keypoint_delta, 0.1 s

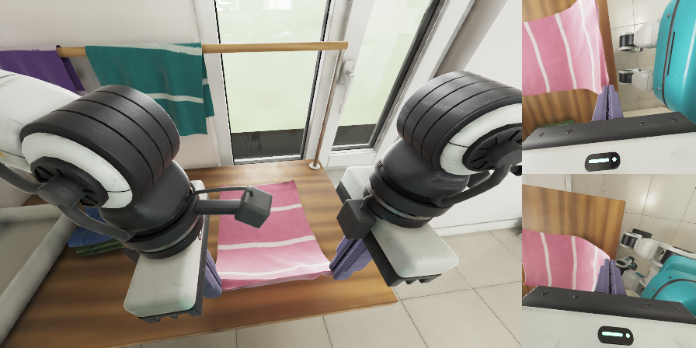R 129 329 135, -7 100 0, 12 1 -99, 2. L -74 329 109, 7 100 1, 12 1 -99, 2. Base. Head 0 42. Camera 467, 0 67 74, 100 0 0

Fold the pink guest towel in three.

R500482500501500496499500504 L500483500500500505501500496 B500500500 E499500
